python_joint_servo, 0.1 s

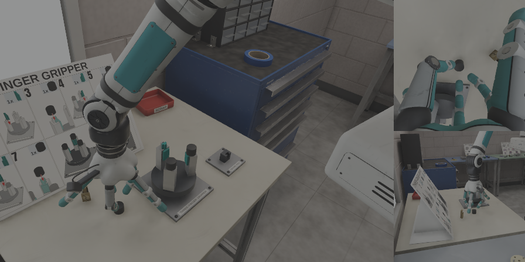R joints -43 65 81 0 34 79, 496 406 53, 0 0 -100, 81 -58 0, 38, tips 0 -27 146, 112 -36 130, 15 22 147, -16 22 147, -111 -36 131. Torso joints 841. Base. Camera 45 566 616, 61 -52 -60, -59 -80 9
arm.servo_j([-0.749, 1.138, 1.415, -0.001, 0.587, 1.372])
arm.gripper.move(0.038)
arm.move_thumb(0.000, -0.027, 0.146)
arm.move_index(0.112, -0.036, 0.130)
arm.move_middle(0.015, 0.022, 0.147)
arm.move_ring(-0.016, 0.022, 0.147)
arm.move_little(-0.111, -0.036, 0.131)
torso.move(0.841)
base.move(0.000, 0.000, 0.000)

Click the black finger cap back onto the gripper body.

arm.servo_j([-0.748, 1.165, 1.400, -0.002, 0.575, 1.371])
arm.move_index(0.114, -0.037, 0.128)
arm.move_middle(0.015, 0.021, 0.147)
arm.move_ring(-0.015, 0.021, 0.147)
arm.move_little(-0.113, -0.037, 0.129)
